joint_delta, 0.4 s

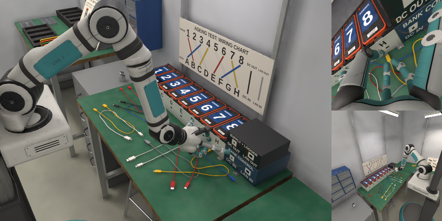R joints 26 49 117 145 42 10, 644 -183 73, 80 2 -59, -59 -1 -80, 23, tips 0 -20 146, 113 -36 129, 11 15 146, -11 16 146, -111 -36 130. Torso joints 737. Base. Camera 53 -894 861, 41 71 -57, 86 -50 -1

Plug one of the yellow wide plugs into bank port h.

R497475505481449524505t500498500i500500500m501502500r498502500l499500499 B500500500
